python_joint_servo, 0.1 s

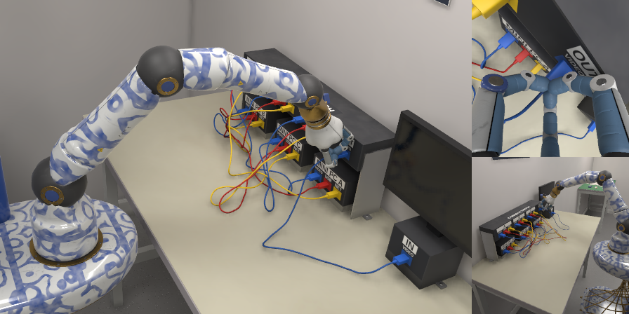R joints 30 34 24 79 -1 38 57, 702 -107 172, 55 9 -83, 31 -94 10, 0, tips 0 -10 133, 5 2 130, -8 4 133. Torso joints 497. Base. Camera -124 -1023 909, 43 73 -53, 88 -47 7
arm.servo_j([0.528, 0.588, 0.422, 1.387, -0.015, 0.659, 0.994])
arm.gripper.move(0.000)
arm.move_thumb(0.000, -0.010, 0.133)
arm.move_index(0.005, 0.002, 0.130)
arm.move_middle(-0.008, 0.004, 0.133)
torso.move(0.497)
base.move(0.000, 0.000, 0.000)

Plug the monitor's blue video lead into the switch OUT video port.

arm.servo_j([0.519, 0.597, 0.417, 1.375, -0.019, 0.660, 1.001])
arm.move_thumb(0.000, -0.002, 0.128)
arm.move_index(0.001, 0.001, 0.126)
arm.move_middle(0.001, -0.001, 0.125)
